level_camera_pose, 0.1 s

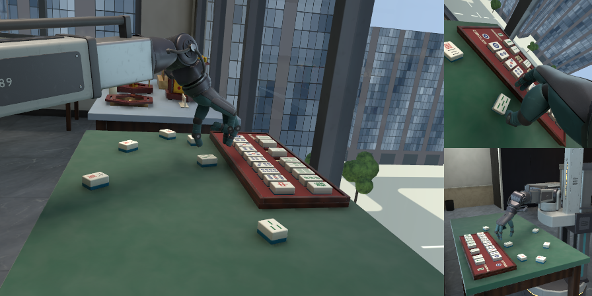R 2 242 878, -1 100 0, 90 1 44, 58, tips 15 11 122, 24 84 123, 6 84 123, -9 31 77, -18 33 68. Base. Camera 306, 2 28 96, 100 -9 0
R500560470499600500590501544058t500500500i500500500m500500500r500500500l500500500 B500500500

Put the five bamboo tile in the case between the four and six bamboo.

R497562470500600500588500547058t500499500l500500502
